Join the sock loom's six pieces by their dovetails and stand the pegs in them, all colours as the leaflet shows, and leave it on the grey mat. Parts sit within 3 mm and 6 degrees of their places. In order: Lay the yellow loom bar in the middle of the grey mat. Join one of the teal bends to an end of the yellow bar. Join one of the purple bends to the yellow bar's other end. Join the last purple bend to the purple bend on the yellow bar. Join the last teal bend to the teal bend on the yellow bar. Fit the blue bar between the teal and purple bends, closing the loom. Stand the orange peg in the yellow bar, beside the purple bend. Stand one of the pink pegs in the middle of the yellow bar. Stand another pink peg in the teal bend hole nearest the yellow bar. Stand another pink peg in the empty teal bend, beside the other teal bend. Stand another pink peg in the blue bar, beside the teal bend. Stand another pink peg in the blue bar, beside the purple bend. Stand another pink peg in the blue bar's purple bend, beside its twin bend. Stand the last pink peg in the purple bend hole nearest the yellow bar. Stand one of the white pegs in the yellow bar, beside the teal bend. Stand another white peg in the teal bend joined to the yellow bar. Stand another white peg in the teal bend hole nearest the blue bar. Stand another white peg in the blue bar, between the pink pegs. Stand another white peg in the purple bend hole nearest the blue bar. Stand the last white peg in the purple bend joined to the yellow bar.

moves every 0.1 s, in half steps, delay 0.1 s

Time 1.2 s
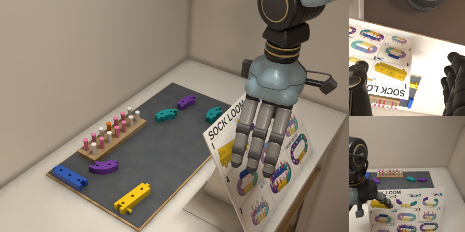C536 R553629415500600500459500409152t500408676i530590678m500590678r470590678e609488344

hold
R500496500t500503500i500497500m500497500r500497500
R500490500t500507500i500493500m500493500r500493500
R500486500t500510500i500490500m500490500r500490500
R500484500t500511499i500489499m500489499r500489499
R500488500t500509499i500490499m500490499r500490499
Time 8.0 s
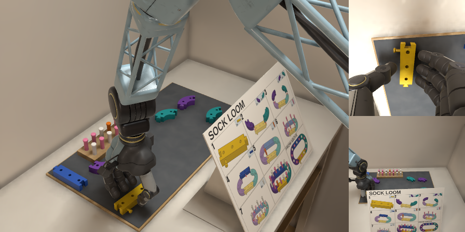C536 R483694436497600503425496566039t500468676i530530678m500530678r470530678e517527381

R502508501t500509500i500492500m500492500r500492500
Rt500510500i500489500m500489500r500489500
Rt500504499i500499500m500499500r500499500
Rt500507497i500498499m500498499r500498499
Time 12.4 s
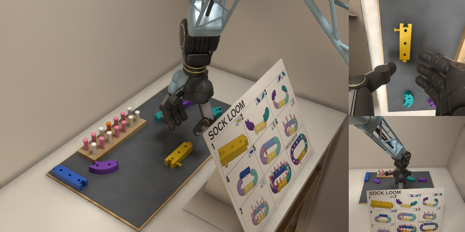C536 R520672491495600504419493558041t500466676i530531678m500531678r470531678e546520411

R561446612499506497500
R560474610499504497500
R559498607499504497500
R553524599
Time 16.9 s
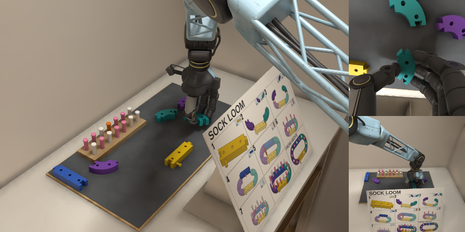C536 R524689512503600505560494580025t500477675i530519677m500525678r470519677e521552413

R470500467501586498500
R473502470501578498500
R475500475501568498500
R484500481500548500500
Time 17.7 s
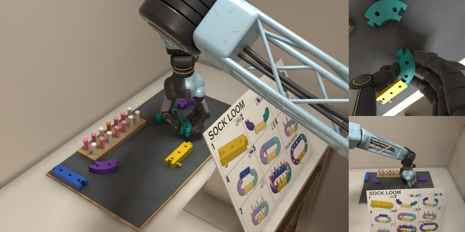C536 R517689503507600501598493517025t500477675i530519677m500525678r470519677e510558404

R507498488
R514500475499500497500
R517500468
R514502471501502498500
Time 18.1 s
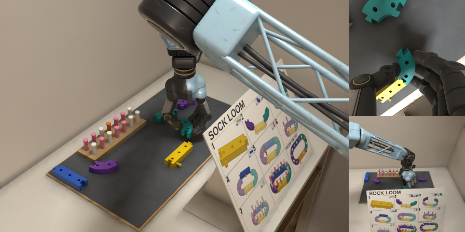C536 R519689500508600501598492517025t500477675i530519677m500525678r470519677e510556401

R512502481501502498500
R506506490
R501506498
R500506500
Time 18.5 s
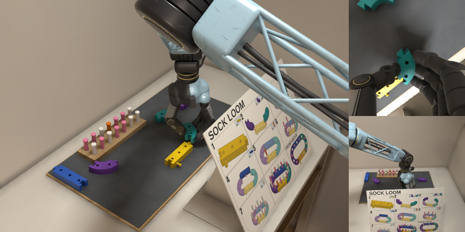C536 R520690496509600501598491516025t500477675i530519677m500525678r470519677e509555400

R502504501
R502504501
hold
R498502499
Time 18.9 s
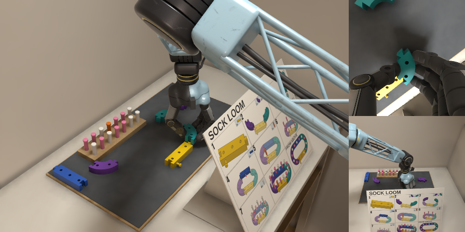C536 R521691497509600501598491516025t500477675i530519677m500525678r470519677e509556400

hold
R499500497m500487496
R501500498
R503500499
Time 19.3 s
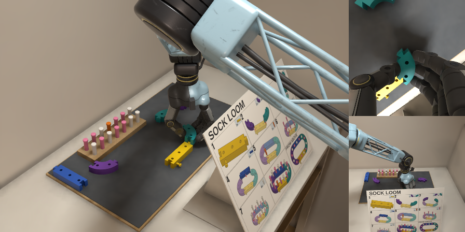C536 R520691496509600501598491516025t500477675i530519676m500525678r470519677e509556400

R502502501
R500504500
hold
hold
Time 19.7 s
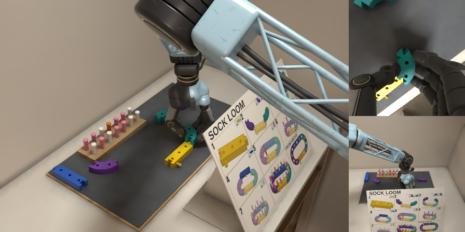C536 R521692496509600501598491516025t500477675i530519676m500525678r470519676e509556400

hold
R502506501
R502512501
R502516501e497514503
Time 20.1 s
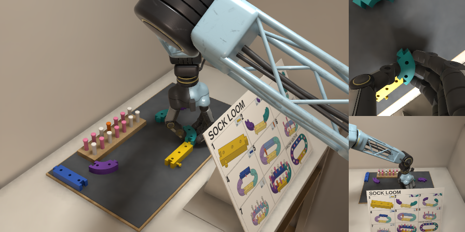C536 R521693496509600501598491516025t500477675i530519676m500525678r470519676e509557401

R500514500t500508498i500498500m500490497r500498500e496512500
R498512499t500503499i500499500m500497499r500499500e497510503
R500510500t500499500i500501500m500501500r500501500e499506504
Re499504502
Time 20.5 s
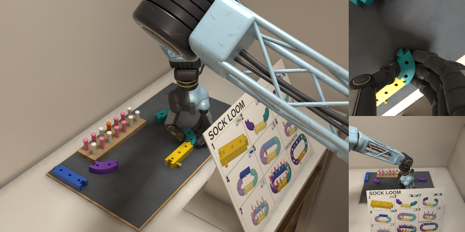C536 R521696496509600501598491516027t500476675i530519677m500526678r470519677e509559401

R500502500t500499500i500501500m500501500r500501500
Rt500499500i500501500m500501500r500501500
Rt500497500i500503500m500503500r500503500
Rt500492500i500508500m500506499r500508500
Rt500490501i500508501m500504500r500509501
R500494500t500490501i500507501m500502500
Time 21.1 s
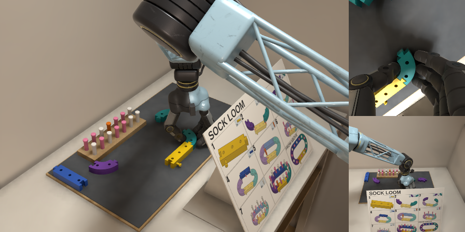C536 R521696496509600501598491516037t500471675i530526677m500531678r470526677e509559401

R500484500t500491501i500504501m500499500r500504501
R500468504500496500500t500496500
R500456511500486500500t500501500
R500464526499468502500t500503500i500501500r500501500
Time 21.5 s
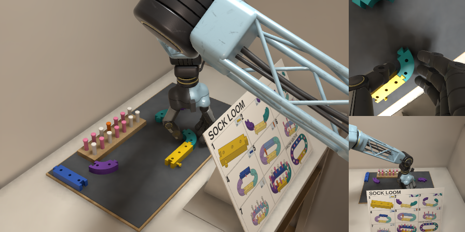C536 R521690497509600502598491520043t500464676i530530678m500531678r470530678e510555400

R500480543499448502500
R500494560499430502500e534496546
R498496570499416502500
R497498572499410502500
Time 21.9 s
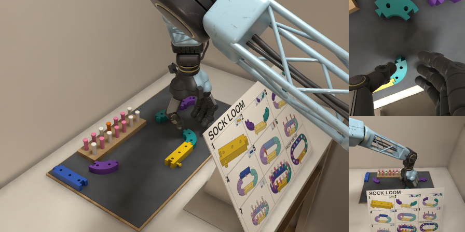C536 R520688508506600504578493562041t500467676i530530678m500531678r470530678e516554409

R500498575499410502500
R499500573499412502500
R499500573499412502500e554516564
R498500575499410502500e553522562
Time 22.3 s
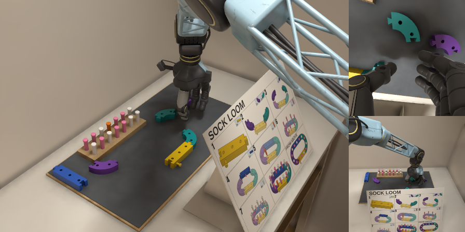C536 R520688523502600506527494596040t500467676i530530678m500531678r470530678e527556422

R499500573497410501500
R498500575497410501500
R499500573499414502500
R500500565500422500500
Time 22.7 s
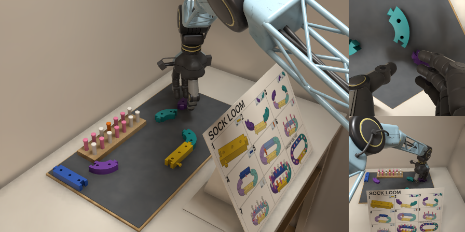C536 R519688538499600504464496593040t500467676i530530678m500531678r470530678e539563435

R499500551500436500500
R497500533500458500500
R499500519499478502500
hold
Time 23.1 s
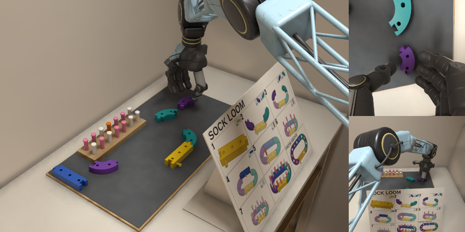C536 R519688546498600503436497576040t500467676i530530678m500531678r470530678e545570442

R500500500502498501500
hold
hold
hold
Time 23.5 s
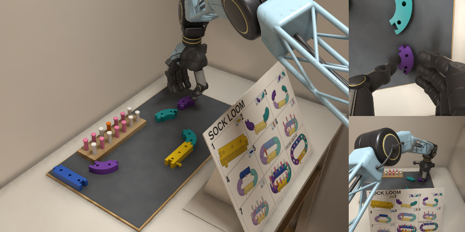C536 R519688546497600503435496576040t500467676i530530678m500531678r470530678e545569442

R497510501
R494520500
R494528500
R497528501
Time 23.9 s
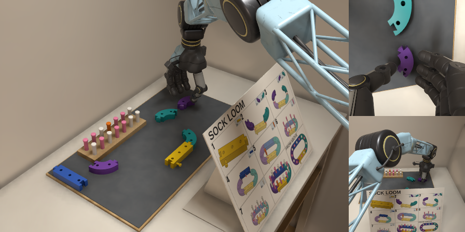C536 R518691546498600503435496576040t500467676i530530678m500531678r470530678e545572442

R500524500
R500520500t500502500i500498500m500498500r500498500
R498514499t500505500i500495500m500494500r500495500
R500506500t500508500i500492500m500491500r500492500
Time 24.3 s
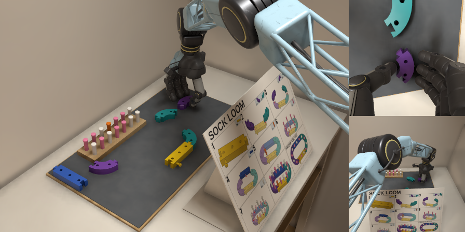C536 R518695546498600503435496576037t500468676i530529678m500529678r470529678e545575443

R500502500t500511500i500490500m500490500r500490500
Rt500505500i500495500m500495500r500495500
Rt500499500i500495500m500500499r500495500
Rt500505498i500499499m500496498r500499499
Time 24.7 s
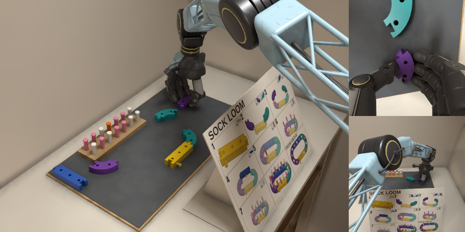C536 R518696546497600503435496576028t500473676i530520678m500524678r470520678e545575443

Rt500511496i500497498m500493497r500497498
Rt500516495i500495498m500490498r500495498
R501492498t500514495m500490497
R500482496500498500500m500488497
R497464486500488500500i500495499m500486496r500495499
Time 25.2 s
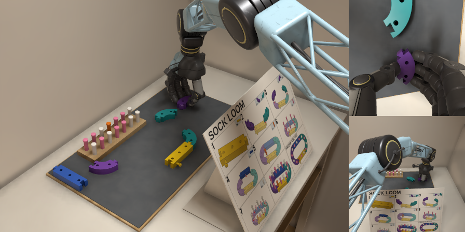C536 R518695546497600503435496576025t500477675i530519677m500525679r470518677e545574443

R492452471500474500500e489446478
R488456448500452500500
R483472424500432500500
R480488408498418499500
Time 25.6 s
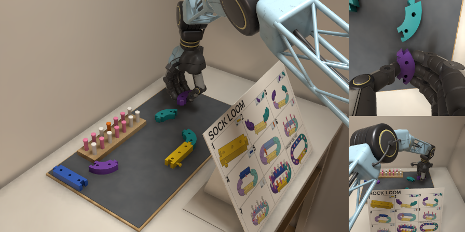C536 R516687539496600503418495558025t500477675i530518677m500524679r470518677e543559437

R476496402498410499500
R476498402498408499500
R477498401497408501500
R477498401497410501500
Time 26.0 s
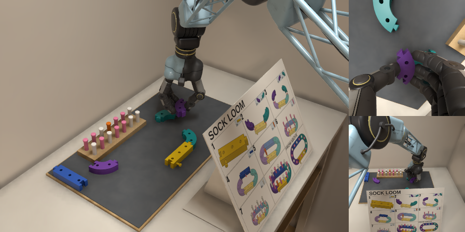C536 R511686519495600500400495498025t500477675i530518677m500524679r470518677e546545432

R477500401498410499500e511450477
R477500401498410499500e509456478
R475500400497410501500e513460479
R476500402497410501500
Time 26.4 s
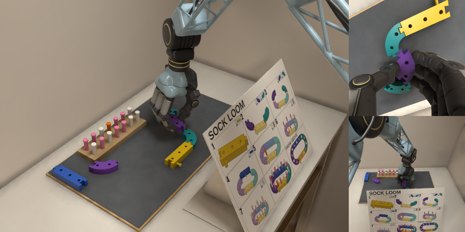C536 R506686498496600497421495439025t500477675i530518677m500524679r470518677e549535427

R476500402498410499500
R474500402498410499500
R476500402498412499500
R478502414498420499500
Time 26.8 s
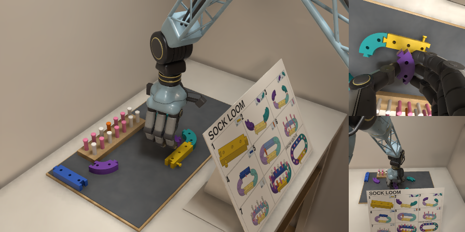C536 R501686478498600494474494404025t500477675i530518677m500524679r470518677e551529423

R481506428498434499500
R489514452498456499500
R495518474498478499500
R497512490497492501500
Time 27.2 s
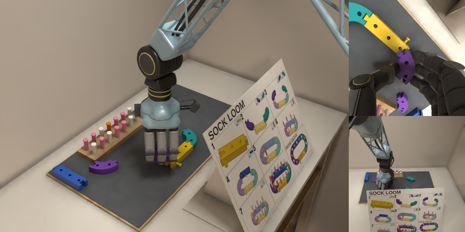C536 R498688465501600494515494401025t500477675i530518677m500524679r470518677e550528422

hold
hold
hold
hold
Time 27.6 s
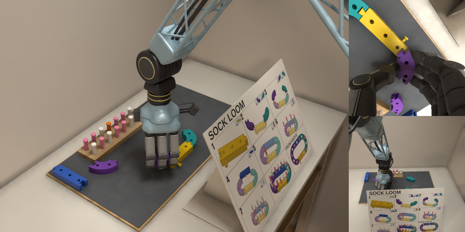C536 R498689465501600493516493402025t500477675i530518677m500524679r470518677e551528423

R499502497
R498504495499498502500
R497506497
R500506500
R498504499
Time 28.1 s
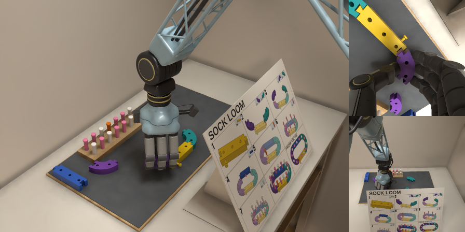C536 R498690464500600492517493402025t500477675i530518677m500524679r470518677e551529423

R499502497
R498500499
R499502502
R501502503
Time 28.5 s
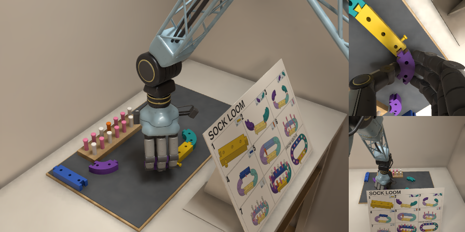C536 R498690464500600492517493402025t500477675i530518677m500524679r470518677e551529424

Rt500511496i500495498r500495498
R503500499
hold
R501502498
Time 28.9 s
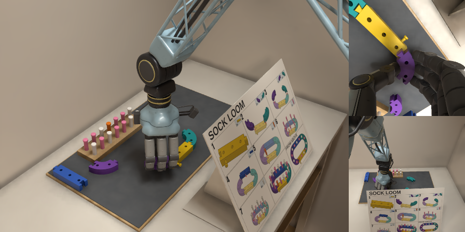C536 R498691464500600492517492402025t500476675i530517677m500524679r470517677e551529424

R500502500
hold
hold
R500500500
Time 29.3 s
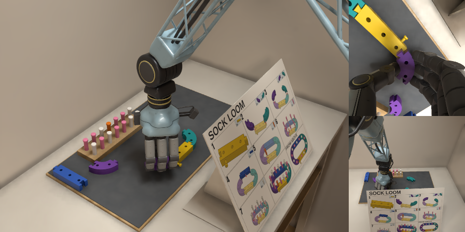C536 R498691464500600492517493402025t500476675i530517677m500524678r470517677e551530424

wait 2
R500506500e491504496
R501514498e489508500
R501518498
R502516501t500509498i500497499m500491498r500497499
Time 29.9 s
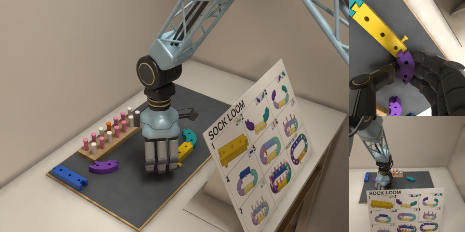C536 R498693464500600492517493402025t500476675i530517677m500524678r470517677e549531424

R502512501t500503499i500499499m500497499r500499499
R500510500t500499500i500501500m500501500r500501500
hold
Rt500499500i500501500m500501500r500501500
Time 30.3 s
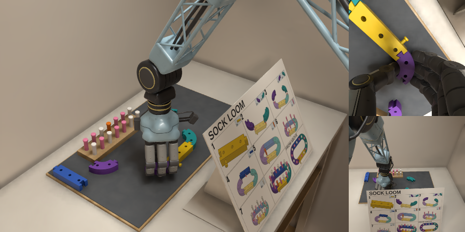C536 R498695464500600492517493402029t500474676i530519677m500526679r470519677e549532425

Ri500501500m500501500r500501500
Rt500497500i500504500m500503500r500504500
Rt500492500i500509501m500506500r500509501
Rt500490500i500510501m500505499r500510501
R500492500t500490500m500503499r500508501
R498480499t500492500
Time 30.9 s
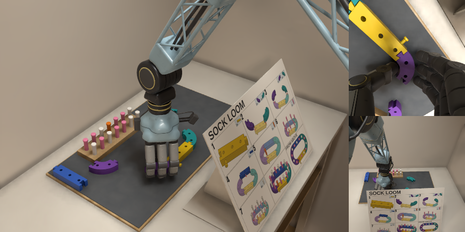C536 R498695464500600492517493402041t500467675i530528678m500531678r470528678e549532425

R494460500t500498500i500502500
R481446499t500502500
R451452498t500504500m500499500r500501500
R419468498503500499500i500501500
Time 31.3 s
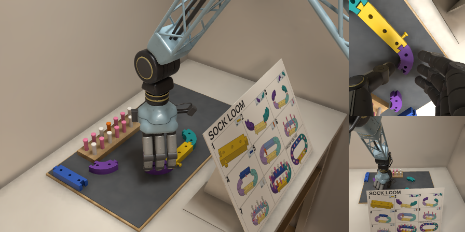C536 R494686464500600493517493402043t500465675i530530678m500531678r470530678e549527421

R389488497503502499500
R375496495504504500500e426542475
R379502495e428546476
R396506495504502500500
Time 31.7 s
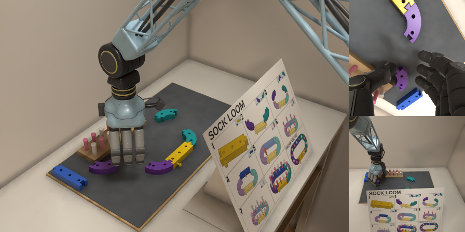C536 R470684463501600495515495401040t500467675i530530678m500530678r470530678e536535417

R432512499
R463516500
R487514499
hold
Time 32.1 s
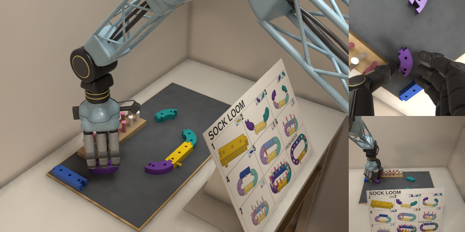C536 R461687463501600496515496401040t500467675i530530678m500530678r470530678e530541416

R500500500
hold
hold
hold
R500510496
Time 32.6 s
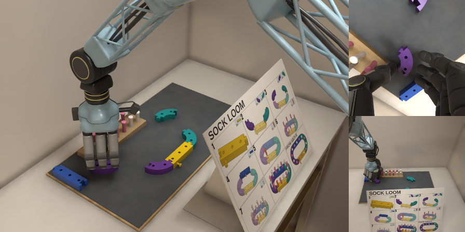C536 R460687463501600496515496401040t500467675i530530678m500530678r470530678e530541416

R497522492
R497530492
R497528497
R500524500
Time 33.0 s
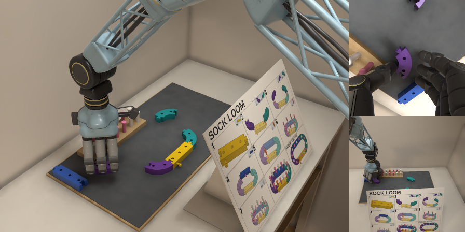C536 R460692462501600496515496401040t500467675i530530678m500530678r470530678e528544416

R500520500i500499500m500499500r500499500
R500514500t500504500i500495500m500495500r500495500
R500508500t500508500i500492500m500492500r500492500
Rt500511500i500490500m500489500r500489500
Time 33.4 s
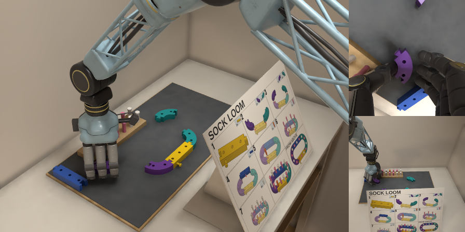C536 R460695462501600496515496401036t500469675i530528678m500528678r470528678e528546417

Rt500501500i500499500m500499500r500499500
Rt500505498i500498499m500498499r500498499
Rt500509497i500497499m500495498r500498499
Rt500513495i500495498m500493497r500494498
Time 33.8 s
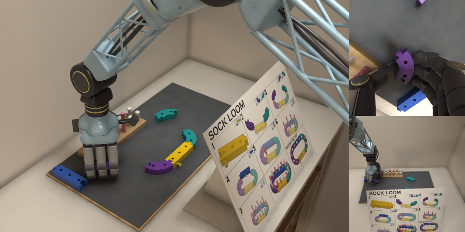C536 R460696462501600496515496401027t500474675i530523677m500524678r470523678e528546417

R502498501t500511497m500492498
R502492501500502500500t500510497i500496499m500489497r500495499
R502482501500504500500m500487496
R506466502500512500500t500510497
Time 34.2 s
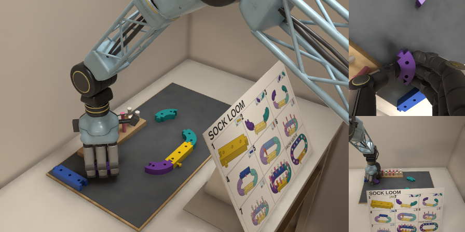C536 R460695462500600496514496401025t500477674i530519676m500525678r470519677e528545417

R513454505500522500500i500497500m500487497r500496499
R528456511498544499500
R540468514498564499500
R547486517497578501500
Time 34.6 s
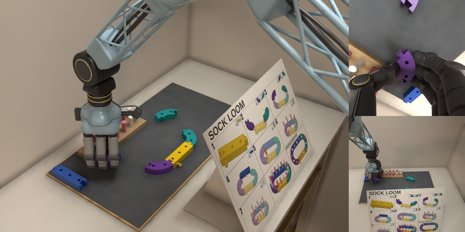C536 R464687463500600496492496400025t500477675i530519677m500525678r470518677e531538414

R551494518497584501500t500512497i500496499m500487496r500496499e506476485
R554500521497588501500
R552500521498588499500
R553500519498586499500
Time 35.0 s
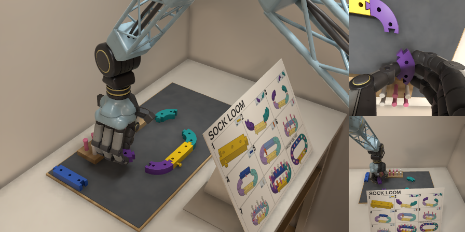C536 R474686467496600495437494423025t500477675i530518677m500524679r470518677e532533412

R551500518499584502500
R545502518499576502500
R537506515500562500500
R524514510500540500500e488502491
